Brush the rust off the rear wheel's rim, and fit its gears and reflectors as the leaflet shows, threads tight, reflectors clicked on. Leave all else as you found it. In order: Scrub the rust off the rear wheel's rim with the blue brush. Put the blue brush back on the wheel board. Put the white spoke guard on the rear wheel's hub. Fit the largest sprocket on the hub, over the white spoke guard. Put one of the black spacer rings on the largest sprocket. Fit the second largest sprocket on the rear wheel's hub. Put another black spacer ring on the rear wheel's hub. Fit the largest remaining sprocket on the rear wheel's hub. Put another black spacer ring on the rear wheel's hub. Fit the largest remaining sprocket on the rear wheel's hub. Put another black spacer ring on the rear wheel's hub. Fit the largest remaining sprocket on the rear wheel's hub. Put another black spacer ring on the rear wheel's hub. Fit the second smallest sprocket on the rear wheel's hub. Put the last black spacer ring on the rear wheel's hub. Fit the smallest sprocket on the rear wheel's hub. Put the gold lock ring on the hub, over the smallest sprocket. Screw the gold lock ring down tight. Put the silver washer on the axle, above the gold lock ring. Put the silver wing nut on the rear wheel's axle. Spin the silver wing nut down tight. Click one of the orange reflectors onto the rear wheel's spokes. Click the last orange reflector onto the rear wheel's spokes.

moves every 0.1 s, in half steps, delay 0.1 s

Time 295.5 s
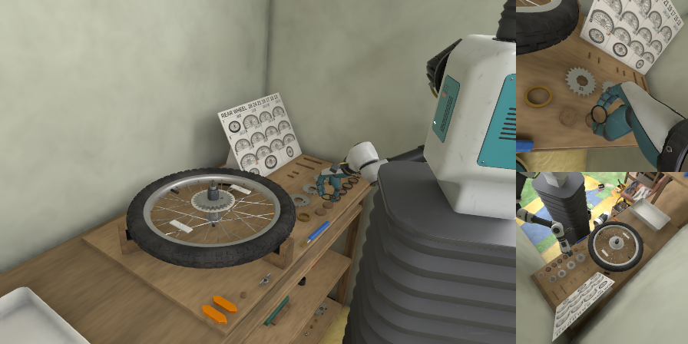C527 R567658532500600501445499584035t515522624i524572625m506573625r491540559l479540554e657588507

R420440508500518500500
R420440508502518499500t501517496r499501499l500501499
R417440508502518499500
R417440508500520500500
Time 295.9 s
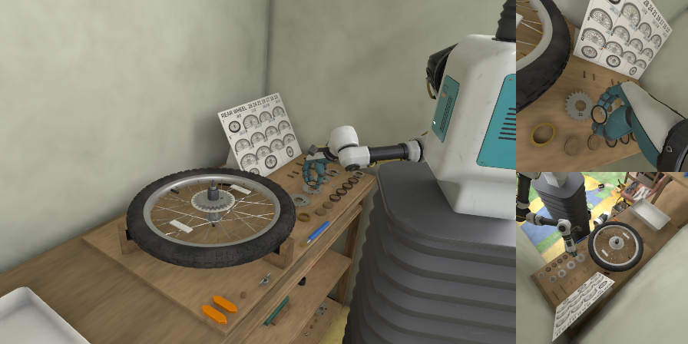C527 R551646534499600501456499590035t515522624i524572625m506573625r490541557l478541552e640602503

R420440508500518500500r500501499l500501499
R424444508502516499500
R440456506502514499500
R460470502500510500500
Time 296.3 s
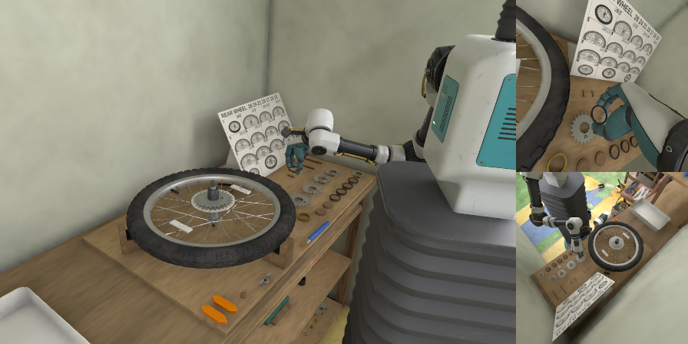C527 R535635536500600501468499595035t515522624i524572625m506573625r490542556l478542551e617611497

R481484501
R494492499
hold
hold
